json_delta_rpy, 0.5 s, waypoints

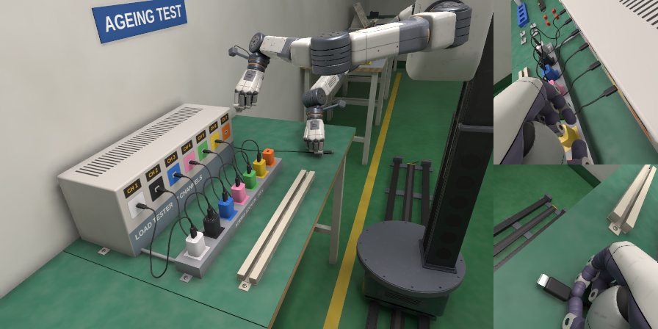R 400 145 -5, -12 -1 -99, -9 100 0, 0, tips 18 37 105, 20 51 107, 6 43 66, -10 40 59, -21 40 53. L 645 304 218, 12 -1 -99, -9 -100 0, 10, tips 17 -29 107, 18 -65 108, 6 -44 74, -10 -40 66, -21 -39 60. Base. Camera 253 1306 608, 32 -81 -49, -94 -33 -7

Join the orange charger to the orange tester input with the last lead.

{"right": {"position": {"x": -14.5, "y": 5.3, "z": 32.7}, "rotation": {"roll": 0.2, "pitch": 0.3, "yaw": 0.5}, "thumb": {"thumb_x": 1.4, "thumb_y": 12.7, "thumb_z": -6.5}, "index": {"index_x": 2.3, "index_y": -12.5, "index_z": -7.4}, "middle": {"middle_x": 0.0, "middle_y": 1.1, "middle_z": -3.7}, "ring": {"ring_x": -0.9, "ring_y": 1.8, "ring_z": -3.0}, "little": {"little_x": -0.1, "little_y": 1.2, "little_z": -2.8}}, "left": {"position": {"x": 3.5, "y": -40.0, "z": -32.2}, "thumb": {"thumb_x": 0.4, "thumb_y": 0.8, "thumb_z": -0.4}, "index": {"index_x": 0.1, "index_y": 0.0, "index_z": 0.1}, "middle": {"middle_x": 0.0, "middle_y": -0.2, "middle_z": 0.3}, "ring": {"ring_x": 0.0, "ring_y": 0.0, "ring_z": 0.2}, "little": {"little_x": 0.7, "little_y": -0.3, "little_z": -0.7}}, "base": {"forward": 0.1, "left": 0.8, "turn_left": 0.0}}
